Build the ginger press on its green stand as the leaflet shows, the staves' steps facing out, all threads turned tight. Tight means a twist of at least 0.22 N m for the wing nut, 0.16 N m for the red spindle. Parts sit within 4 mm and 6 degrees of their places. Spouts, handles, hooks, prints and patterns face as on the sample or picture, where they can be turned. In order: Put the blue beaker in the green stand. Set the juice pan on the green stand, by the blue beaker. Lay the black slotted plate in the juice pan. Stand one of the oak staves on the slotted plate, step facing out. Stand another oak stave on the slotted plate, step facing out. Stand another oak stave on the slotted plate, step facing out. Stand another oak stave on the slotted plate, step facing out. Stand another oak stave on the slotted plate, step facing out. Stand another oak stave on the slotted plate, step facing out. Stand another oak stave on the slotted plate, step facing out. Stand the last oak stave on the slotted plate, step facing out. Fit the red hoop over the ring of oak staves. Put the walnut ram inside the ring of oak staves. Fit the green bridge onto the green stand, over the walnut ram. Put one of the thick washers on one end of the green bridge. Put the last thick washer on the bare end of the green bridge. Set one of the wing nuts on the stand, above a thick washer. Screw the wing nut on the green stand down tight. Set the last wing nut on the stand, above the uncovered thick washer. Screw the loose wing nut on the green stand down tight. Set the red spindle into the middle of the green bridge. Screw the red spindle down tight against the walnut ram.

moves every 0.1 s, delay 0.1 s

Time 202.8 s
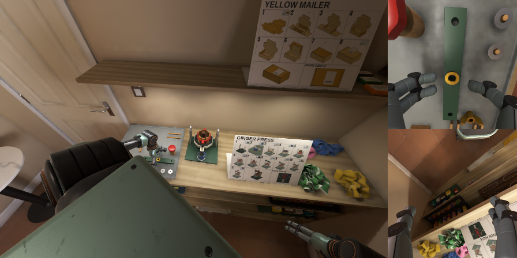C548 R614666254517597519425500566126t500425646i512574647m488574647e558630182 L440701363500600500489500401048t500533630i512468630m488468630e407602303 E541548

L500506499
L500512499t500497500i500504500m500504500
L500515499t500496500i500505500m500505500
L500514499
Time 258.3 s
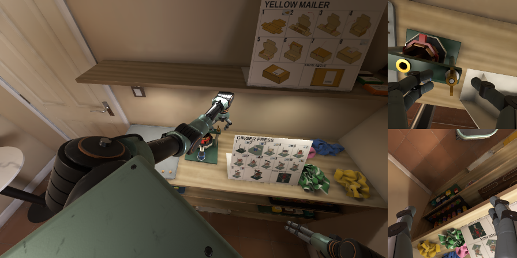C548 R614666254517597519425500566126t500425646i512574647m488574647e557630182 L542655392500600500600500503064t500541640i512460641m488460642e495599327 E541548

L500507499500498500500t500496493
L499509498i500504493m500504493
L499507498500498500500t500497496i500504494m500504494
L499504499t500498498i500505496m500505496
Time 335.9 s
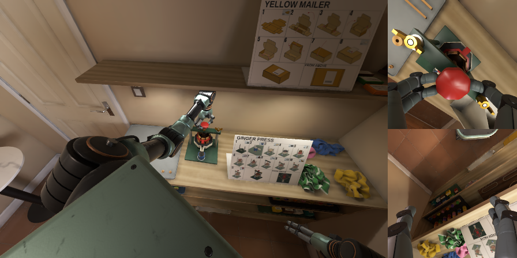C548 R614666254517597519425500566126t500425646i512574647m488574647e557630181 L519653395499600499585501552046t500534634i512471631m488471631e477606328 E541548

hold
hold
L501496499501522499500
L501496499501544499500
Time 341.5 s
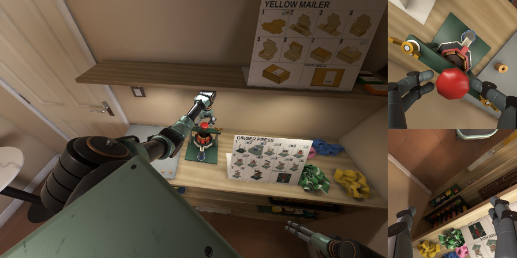C548 R614666254517597519425500566126t500425646i512574647m488574647e557630181 L519653395500600500415500448060t500539637i512462638m488462638e477607328 E541548

L499499499500446500500
L499499499500445500500
L499499499500444500500
L499499499501445500500
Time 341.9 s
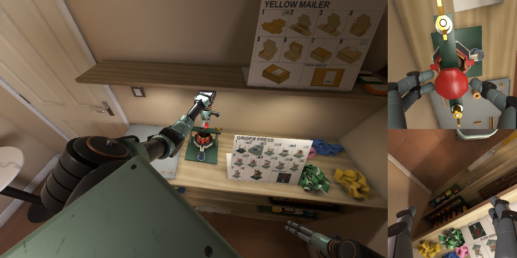C548 R614666254517597519425500566126t500425646i512574647m488574647e557630181 L519653395499600499476499403060t500539637i512462638m488462638e477606328 E541548

L500498499501445500500
L500499499501444500500
L500499499500444500500
L499499498500444500500
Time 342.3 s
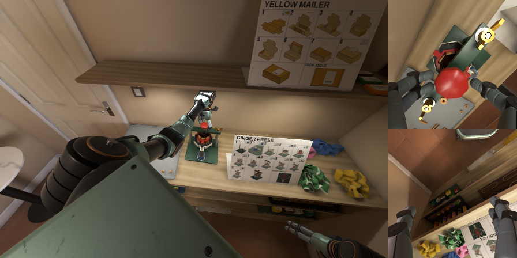C548 R614666254517597519425500566126t500425646i512574647m488574647e557630182 L519653395499600500551500414060t500539637i512462638m488462638e477606328 E541548

L499498499500445500500
L499499499500444500500
L500499499501444500500
L500499498501444500500t500498498i500505494m500505494
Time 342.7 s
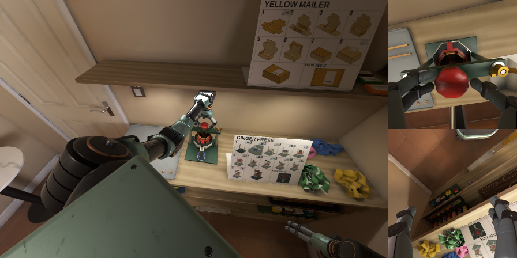C548 R614666254517597519425500566126t500425646i512574647m488574647e557630181 L519653395500600499597500476060t500539637i512462638m488462638e477606328 E541548

L500499498500446500500t500496493i500505493m500506493
L499498499500448500500t500496494i500505493m500505493
L499498499500466500500i500504497m500504497
Lt500498498i500500501m500504499
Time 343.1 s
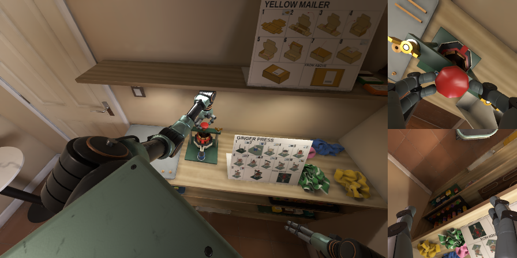C548 R614666254517597519425500566126t500425646i512574647m488574647e557630181 L519653395500600500588501548050t500535632i512467632m488468631e477606328 E541548

Lt500502504i500499501m500505499
Li500501500m500499500
Lt500495502i500505498m500503499
Lt500488497i500510496m500507497
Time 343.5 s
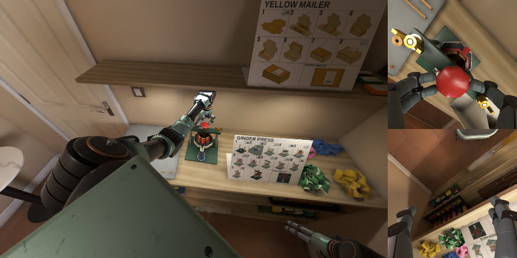C548 R614666254517597519425500566126t500425646i512574647m488574647e557630182 L519653395500600499586501552051t500537634i512467632m488469631e477606328 E541548

Lt500484495i500512496m500510496
hold
L499498499500503500500t500486492i500513495m500511496
L499498499500521500500
L499498499500540500500
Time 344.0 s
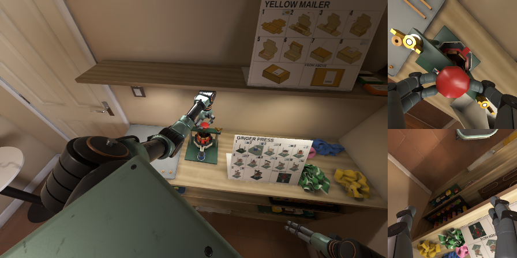C548 R614666254517597519425500566126t500425646i512574647m488574647e557630181 L519653395500600499586501550046t500533633i512469631m488470630e477607328 E541548

L500498499501551499500i500512496m500511497
L500498499500553499500
L500497499500554499500
L501497499500553500500
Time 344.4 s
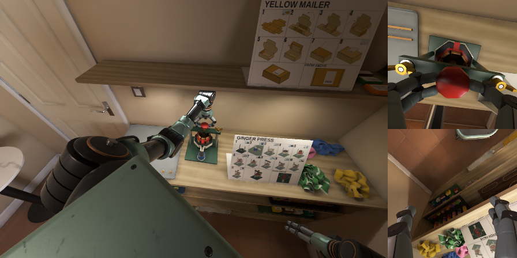C548 R614666254517597519425500566126t500425646i512574647m488574647e558630181 L519653395500600500599500488046t500533632i512470630m488471630e477607328 E541548

L501498499500554499500
L501497499500555499500
L501497498500553499500
L502498498500554499500
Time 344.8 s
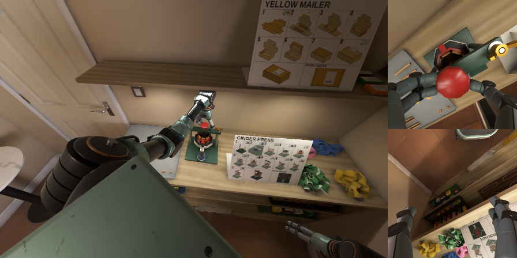C548 R614666254517597519425500566126t500425646i512574647m488574647e558630181 L519654395499600500564500424046t500533632i512470630m488471630e477607328 E541548

L502497498500554499500
L502497498499555500500
L502497497499554500500
L502497497499553500500
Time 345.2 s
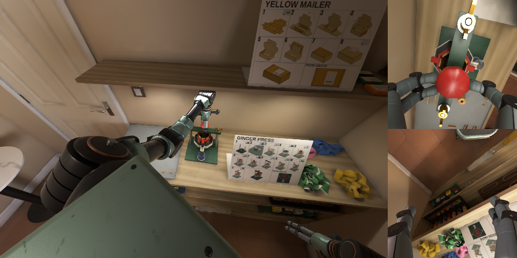C548 R614666254517597519425500566126t500425646i512574647m488574647e558630181 L519654395500600500493500400046t500533632i512470630m488471630e477607328 E541548

L501497497500553500500
L501497496500553500500
L501497496499553500500
L501497496499555500500
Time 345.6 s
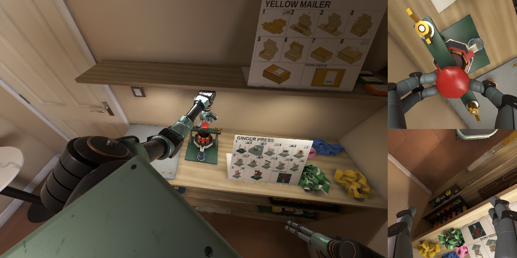C548 R614666254517597519425500566126t500425646i512574647m488574647e558630181 L519654395500600501427501431046t500533632i512470630m488471630e477607327 E541548

L501497496499553501500
L500497496500553501500
L500497496500554501500
L500497496500553500500
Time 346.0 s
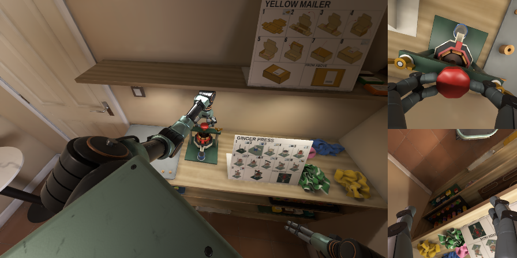C548 R614666254517597519425500566126t500425646i512574647m488574647e557630181 L519654395500600500400500501046t500534632i512470630m488471630e477607327 E541548

L499497496500543501500
L499497497500533501500
L499497497500528501500
L499497497500526501500
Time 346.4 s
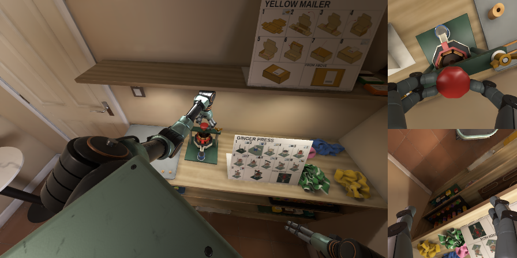C548 R614666254517597519425500566126t500425646i512574647m488574647e557630181 L519654395500600500419500559046t500534632i512470630m488471630e477607327 E541548

L499497497500526501500
L499497497500525500500
L499497497500520500500
L498497497501514501500
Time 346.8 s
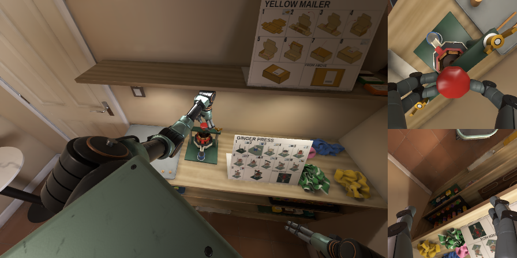C548 R614666254517597519425500566126t500425646i512574647m488574647e557630181 L519654394500600499446501584046t500534632i512470630m488471630e477607328 E541548

L499498498500497500500
Lt500486495
hold
hold
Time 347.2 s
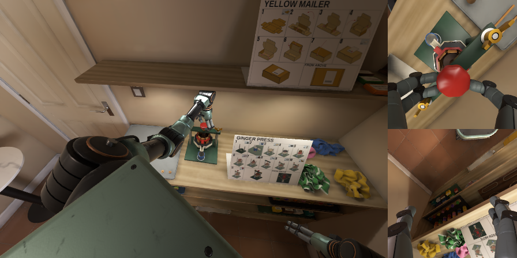C548 R613666254517597519425500566126t500425646i512574647m488574647e557630181 L520654395501600499449501586045t500534632i512470631m488472630e477606328 E541548

hold
L500498498500500500500
hold
L499498498
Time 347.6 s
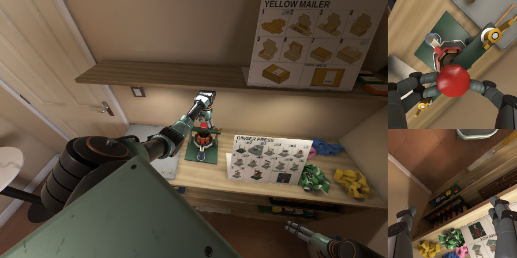C548 R614666254517597519425500566126t500425646i512574647m488574647e557630181 L520654395501600499450501587045t500534632i512470630m488473630e477606328 E541548

hold
L500499498500500500500
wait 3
Lt500488496i500511496
Lt500494499i500505499m500504499
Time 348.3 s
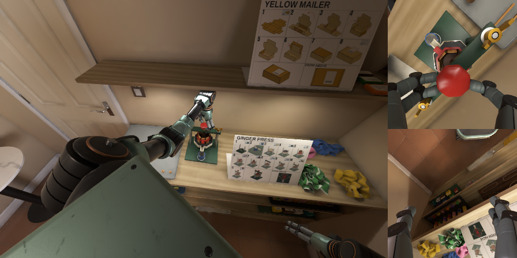C548 R614666254517597519425500566126t500425646i512574647m488574647e557630181 L520654395501600499450501587047t500535632i512470631m488472630e478606328 E541548

Lt500500501i500500501m500499500
Lt500501501i500498500m500498500
Lt500503504i500497501m500497500
Lt500503505i500496503m500496501
L499499499t500508510i500494510m500492511
Lt500508509
Lt500502504i500495507m500495508
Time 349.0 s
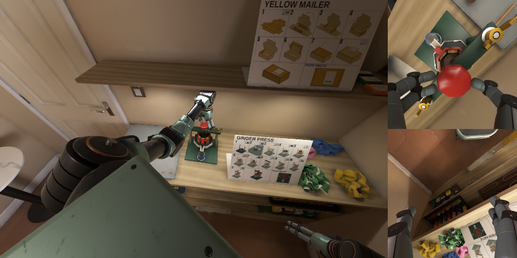C548 R614666254517597519425500566126t500425646i512574647m488574647e557630181 L520654395501600499450501587060t500541640i512463637m488465636e478606328 E541548

Lt500499500i500497504m500495504
hold
Li500499501
Lt500499499
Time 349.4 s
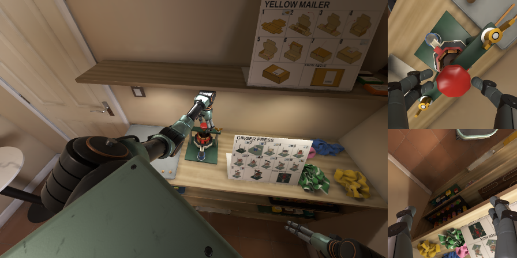C548 R614666254517597519425500566126t500425646i512574647m488574647e557630181 L520654395501600499450501587066t500542642i512459643m488459642e478606328 E541548

hold
Lt500500499
L499498498500493500500
L498498498500484500500t500501500
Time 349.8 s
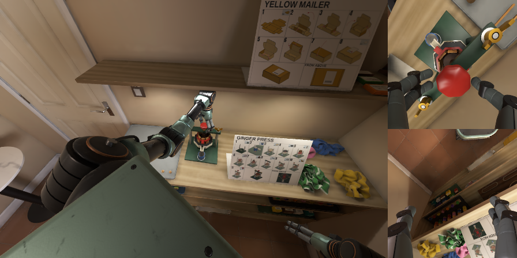C548 R614666254517597519425500566126t500425646i512574647m488574647e557630181 L520654395501600499449501586065t500541641i512459643m488459643e478606328 E541548

L498499498500478500500
L498499498500477500500
L496499494500483500500
L491499488
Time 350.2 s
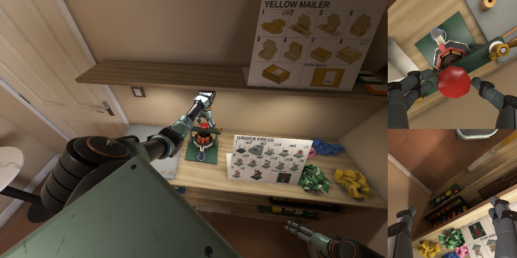C548 R614666254517597519425500566126t500425646i512574647m488574647e557630181 L520654395501600500426501568066t500542642i512459643m488459643e477607328 E541548

L485499479
L480499472
L474499465
L470499459
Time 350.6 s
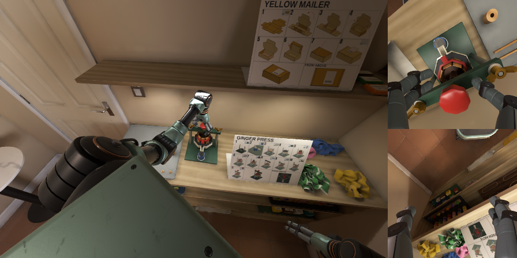C548 R614666254517597519425500566126t500425646i512574647m488574647e557630181 L513654386501600500424501565066t500542642i512459643m488459643e469612324 E541548

L470499459
L473499463
L479499471
L486500480
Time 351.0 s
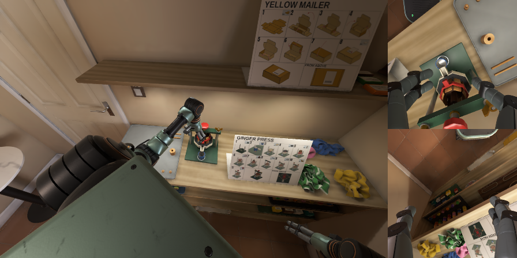C548 R614666254517597519425500566126t500425646i512574647m488574647e558630182 L502654371501600500424501566066t500542642i512459643m488459643e451618316 E541548

L493500489
L497499495
hold
hold
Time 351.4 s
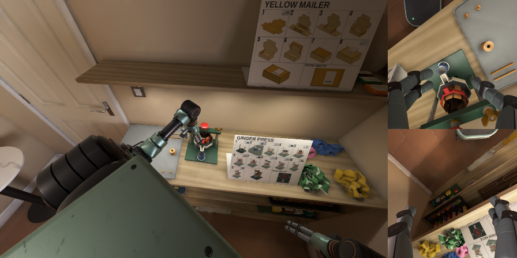C548 R614666254517597519425500566126t500425646i512574647m488574647e558630182 L499654367501600500424501565066t500542642i512459643m488459643e444618313 E541548

hold
hold
hold
L499500500
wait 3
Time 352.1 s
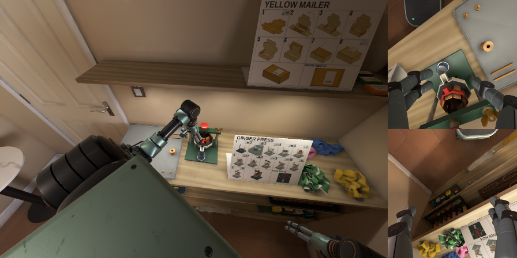C548 R614666254517597519425500566126t500425646i512574647m488574647e558630182 L499654367501600499424501565066t500542642i512459643m488459643e444618313 E541548

hold
hold
hold
hold
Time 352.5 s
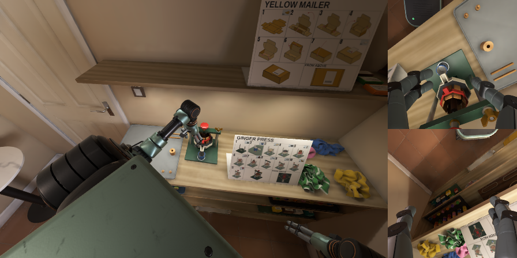C548 R614666254517597519425500566126t500425646i512574647m488574647e558630182 L499654367501600499424501565066t500542642i512459643m488459643e444618313 E541548

hold
hold
hold
hold
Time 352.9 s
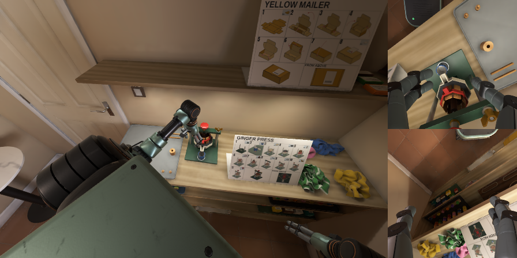C548 R614666254517597519425500566126t500425646i512574647m488574647e558630182 L499654367501600499424501565066t500542642i512459643m488459643e444618313 E541548

done
